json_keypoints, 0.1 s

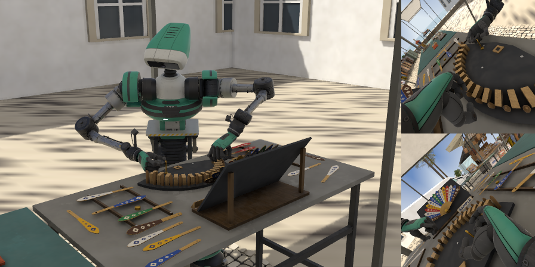R 511 -9 69, 9 98 -16, 100 -9 -1, 22, tips 17 21 106, 17 73 108, 6 44 74, -10 40 66, -22 39 60. L 539 232 73, 1 1 -100, -41 91 0, 17, tips 17 -25 107, 17 -69 108, 6 -43 74, -10 -40 66, -21 -39 60. Base. Camera 2430 127 757, -96 1 -28, 1 100 -1
{"right": {"points": [499.6, -126.5, 87.8, 489.6, -6.6, 68.8, 531.4, -10.5, 68.5], "thumb": [16.9, 21.3, 106.3], "index": [16.8, 72.8, 108.1], "middle": [6.4, 43.7, 73.8], "ring": [-9.8, 40.2, 66.1], "little": [-21.6, 38.6, 60.1]}, "left": {"points": [538.6, 231.6, 192.9, 531.8, 249.1, 72.9, 547.0, 215.5, 72.9], "thumb": [16.8, -24.5, 106.6], "index": [16.9, -69.4, 107.5], "middle": [6.0, -43.4, 74.4], "ring": [-9.7, -40.3, 66.0], "little": [-21.3, -38.9, 59.8]}, "base": [0.0, 0.0, 0.000]}

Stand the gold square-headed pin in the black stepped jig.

{"right": {"points": [499.1, -136.7, 100.3, 488.7, -16.8, 81.4, 530.9, -20.6, 81.1], "thumb": [16.8, 21.2, 106.2], "index": [16.7, 72.9, 108.0], "middle": [6.5, 43.8, 73.4], "ring": [-9.8, 40.3, 65.6], "little": [-21.4, 39.4, 59.5]}, "left": {"points": [538.6, 231.8, 192.8, 531.6, 249.6, 72.8, 547.2, 215.4, 72.8], "thumb": [16.9, -24.5, 106.6], "index": [16.7, -69.1, 107.6], "middle": [6.0, -43.5, 74.8], "ring": [-9.8, -40.4, 65.3], "little": [-21.1, -39.2, 60.0]}, "base": [0.2, 0.1, 0.000]}
